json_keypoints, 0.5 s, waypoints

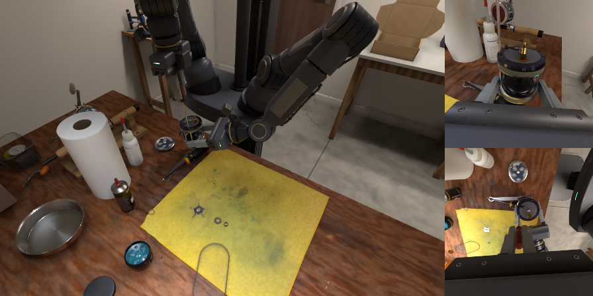R 446 90 246, -3 9 -100, -99 -17 1, 11. L 412 99 73, 30 -89 -34, -95 -32 0, 69. Base. Camera 863 514 594, -60 -41 -69, -56 83 0
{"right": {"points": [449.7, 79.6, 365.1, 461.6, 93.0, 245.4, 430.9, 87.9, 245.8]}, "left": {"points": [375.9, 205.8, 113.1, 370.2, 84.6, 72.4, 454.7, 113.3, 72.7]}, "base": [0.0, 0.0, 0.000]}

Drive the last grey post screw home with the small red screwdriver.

{"right": {"points": [452.2, 82.4, 366.3, 450.7, 103.5, 247.8, 446.7, 84.0, 246.0]}, "left": {"points": [375.8, 206.1, 113.5, 374.7, 86.3, 73.0, 449.9, 111.8, 73.4]}}
